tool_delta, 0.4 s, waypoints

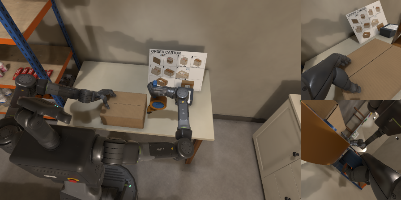R -4 924 771, -49 3 87, -86 12 -49, 0, tips 35 61 104, 20 35 72, 5 33 72, -9 29 69, -22 29 69. L -263 1096 753, 33 94 -6, -32 5 -95, 87, tips 16 1 126, 21 -100 126, 4 -101 125, -11 -99 121, -27 -100 105. Base. Camera 2047, 0 82 57, 100 0 0

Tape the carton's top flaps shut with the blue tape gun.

R502520514500501500500t499503498i501510482m500512485r499510478l501509475 L496504512498501499504t499505499i500501500r498499500l500499499 B500500500
